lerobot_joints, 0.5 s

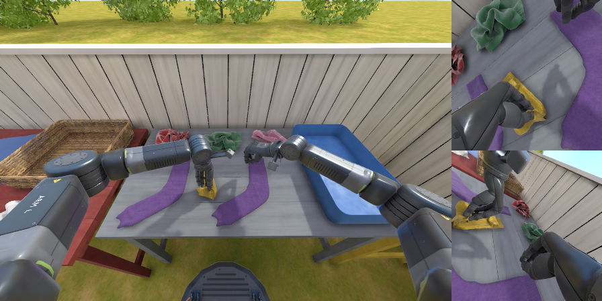R joints 60 44 -69 95 73 -38 -8, 539 -104 866, 15 19 -97, 60 76 24, 0, tips 14 43 123, 22 51 126, 4 50 125, -13 51 122, -27 53 110. L joints 75 27 -90 93 68 -81 71, 437 69 819, -51 -2 -86, -86 -4 51, 0, tips 15 -37 125, 21 -52 126, 4 -51 126, -13 -47 122, -28 -49 109. Torso joints 292. Base. Head 0 43. Camera 96 -1 1385, 70 0 -71, 0 -100 0
{"right_j1.pos": 59.7, "right_j2.pos": 43.8, "right_j3.pos": -68.9, "right_j4.pos": 94.6, "right_j5.pos": 73.4, "right_j6.pos": -38.4, "right_j7.pos": -8.2, "right_grip.pos": 0, "right_thumb_x.pos": 13.8, "right_thumb_y.pos": 42.6, "right_thumb_z.pos": 122.8, "right_index_x.pos": 21.6, "right_index_y.pos": 51.2, "right_index_z.pos": 125.6, "right_middle_x.pos": 4.0, "right_middle_y.pos": 50.0, "right_middle_z.pos": 125.5, "right_ring_x.pos": -12.7, "right_ring_y.pos": 51.0, "right_ring_z.pos": 121.9, "right_little_x.pos": -27.2, "right_little_y.pos": 53.2, "right_little_z.pos": 109.6, "left_j1.pos": 75.3, "left_j2.pos": 27.0, "left_j3.pos": -90.4, "left_j4.pos": 93.2, "left_j5.pos": 68.0, "left_j6.pos": -80.7, "left_j7.pos": 70.6, "left_grip.pos": 0, "left_thumb_x.pos": 15.1, "left_thumb_y.pos": -37.5, "left_thumb_z.pos": 125.4, "left_index_x.pos": 21.4, "left_index_y.pos": -52.3, "left_index_z.pos": 126.2, "left_middle_x.pos": 4.1, "left_middle_y.pos": -51.0, "left_middle_z.pos": 125.6, "left_ring_x.pos": -12.8, "left_ring_y.pos": -46.9, "left_ring_z.pos": 121.6, "left_little_x.pos": -27.8, "left_little_y.pos": -48.9, "left_little_z.pos": 109.1, "t1.pos": 292.5, "forward.pos": 0.0, "left.pos": 0.0, "turn_left.pos": 0.0, "pan.pos": 0.0, "tilt.pos": 43.0}

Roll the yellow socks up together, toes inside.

{"right_j1.pos": 59.7, "right_j2.pos": 43.8, "right_j3.pos": -68.9, "right_j4.pos": 94.6, "right_j5.pos": 73.4, "right_j6.pos": -38.4, "right_j7.pos": -8.2, "right_grip.pos": 1, "right_thumb_x.pos": 14.8, "right_thumb_y.pos": 44.4, "right_thumb_z.pos": 122.5, "right_index_x.pos": 21.9, "right_index_y.pos": 49.1, "right_index_z.pos": 125.3, "right_middle_x.pos": 3.5, "right_middle_y.pos": 49.7, "right_middle_z.pos": 125.3, "right_ring_x.pos": -12.7, "right_ring_y.pos": 51.1, "right_ring_z.pos": 121.9, "right_little_x.pos": -27.1, "right_little_y.pos": 53.2, "right_little_z.pos": 109.5, "left_j1.pos": 75.0, "left_j2.pos": 28.7, "left_j3.pos": -91.8, "left_j4.pos": 98.5, "left_j5.pos": 60.9, "left_j6.pos": -78.4, "left_j7.pos": 73.4, "left_grip.pos": 0, "left_thumb_x.pos": 19.8, "left_thumb_y.pos": -76.7, "left_thumb_z.pos": 104.9, "left_index_x.pos": 18.7, "left_index_y.pos": -28.9, "left_index_z.pos": 114.9, "left_middle_x.pos": 4.7, "left_middle_y.pos": -40.5, "left_middle_z.pos": 119.5, "left_ring_x.pos": -12.8, "left_ring_y.pos": -46.8, "left_ring_z.pos": 121.6, "left_little_x.pos": -27.8, "left_little_y.pos": -49.3, "left_little_z.pos": 109.1, "t1.pos": 292.5, "forward.pos": 0.1, "left.pos": 0.0, "turn_left.pos": 0.0, "pan.pos": -0.1, "tilt.pos": 43.0}
